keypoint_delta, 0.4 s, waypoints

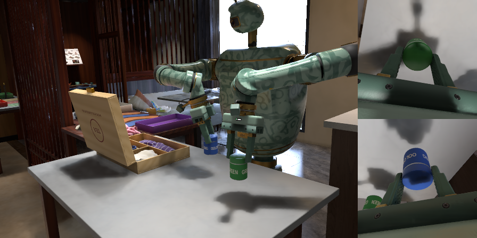R 99 295 1037, 27 96 -10, 35 0 94, 50. L 160 293 822, -15 97 -17, -75 0 66, 50. Base. Camera 437, -1 21 98, 100 5 0

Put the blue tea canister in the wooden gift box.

R392500486526499524486499513 L523496542508500501486500507 B500499499
